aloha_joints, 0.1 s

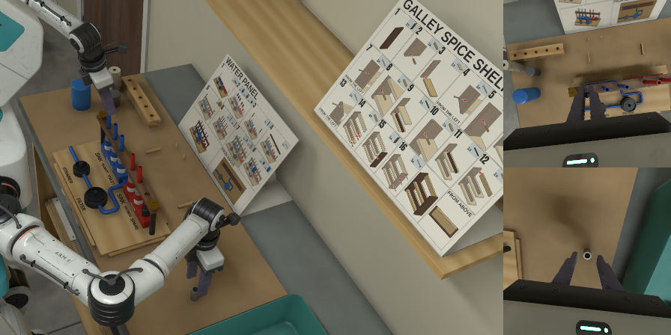R joints 98 67 -99 97 -87 88 -151, 458 -388 81, 0 0 -100, 2 -100 0, 48. L joints 119 44 -98 117 100 -87 72, 436 163 212, 26 0 -97, 1 -100 0, 11. Torso joints 367. Base. Camera -77 -1211 1452, 44 57 -69, 87 -48 15
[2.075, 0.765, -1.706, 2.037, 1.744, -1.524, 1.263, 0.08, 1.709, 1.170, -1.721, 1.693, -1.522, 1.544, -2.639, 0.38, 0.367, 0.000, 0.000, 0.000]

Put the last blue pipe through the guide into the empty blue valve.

[2.041, 0.772, -1.725, 2.064, 1.700, -1.495, 1.283, 0.00, 1.709, 1.170, -1.722, 1.693, -1.523, 1.544, -2.639, 0.38, 0.367, 0.000, 0.000, 0.000]
